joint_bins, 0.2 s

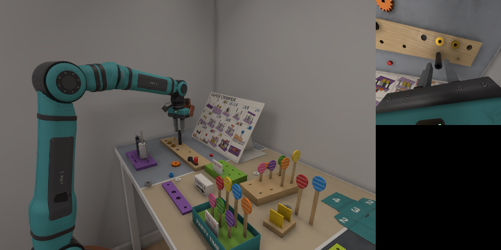R joints -3 8 97 0 75 -2, 730 39 903, 0 0 -100, -9 100 0, 30. Base. Camera -48 -721 1281, 71 63 -31, 66 -75 -4

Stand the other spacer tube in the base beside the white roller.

128 128 129 128 126 128 69 128 128 128
